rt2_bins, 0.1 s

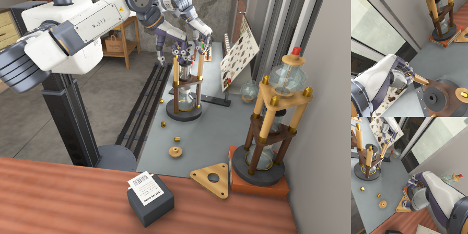R 545 -270 426, 1 0 -100, 82 57 1, 45, tips 15 17 124, 24 77 126, 7 76 126, -10 40 66, -22 39 59. L 632 43 345, 2 0 -100, -96 26 -2, 0, tips 15 -43 122, 24 -52 124, 6 -51 123, -10 -41 59, -21 -40 53. Base. Camera 648 -932 710, -11 78 -61, 99 14 0

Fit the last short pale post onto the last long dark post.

0 128 128 128 128 128 128 137 128 128 128 128 128 128 128 128 128 128 128 128 128 128 128 127 128 132 128 128 128 254 128 129 128 128 128 128 128 127 129 128 128 129 128 128 128 128 128 128
